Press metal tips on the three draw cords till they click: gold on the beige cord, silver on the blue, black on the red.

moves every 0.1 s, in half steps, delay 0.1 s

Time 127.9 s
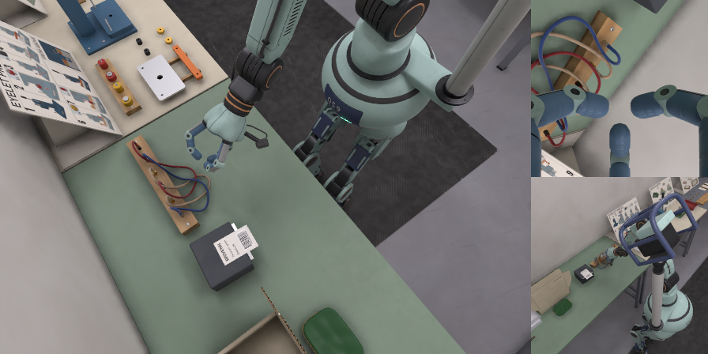C565 R452667333447567448453426452021t500482633i517509632m484509632e521548387

hold
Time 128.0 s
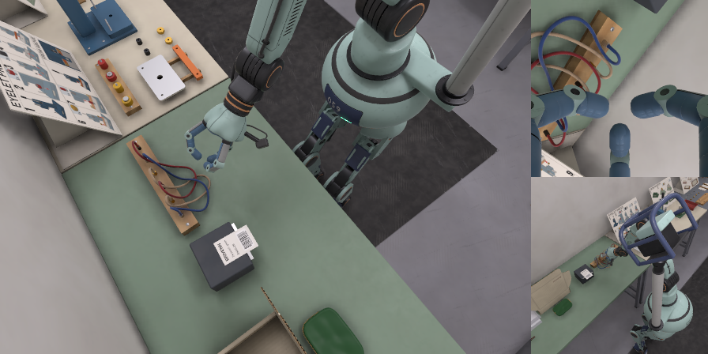C565 R452667333447567448453426452021t500482633i517509632m484509632e521548387

done
